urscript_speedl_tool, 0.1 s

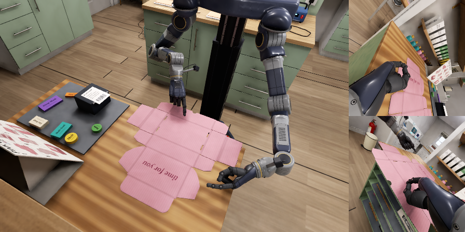R 57 734 744, 2 98 -19, 10 -19 -98, 0, tips 33 79 95, 28 110 122, 6 40 64, -10 38 59, -22 37 55. L 174 670 368, -90 0 44, 40 -41 82, 0, tips 32 -78 94, 29 -110 122, 5 -40 64, -10 -38 58, -22 -38 54. Base. Camera 1609, 3 73 68, 100 -4 0

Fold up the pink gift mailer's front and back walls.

speedl(in_tool([0.000, 0.000, 0.000, 0.00, 0.00, 0.00]), a=5) # right
rq_move(255) # right
set_thumb([0.000, 0.000, 0.000]) # right
set_index([0.000, 0.000, 0.000]) # right
set_middle([0.000, 0.000, 0.000]) # right
set_ring([0.000, 0.000, 0.000]) # right
set_little([0.000, 0.000, 0.000]) # right
speedl(in_tool([0.002, -0.003, -0.003, 0.00, 0.00, 0.00]), a=5) # left
rq_move(255) # left
set_thumb([-0.030, 0.200, 0.160]) # left
set_index([-0.030, 0.020, 0.020]) # left
set_middle([0.000, -0.020, 0.220]) # left
set_ring([0.000, 0.040, 0.100]) # left
set_little([0.007, 0.025, 0.053]) # left
set_base([0.000, 0.000, 0.00])
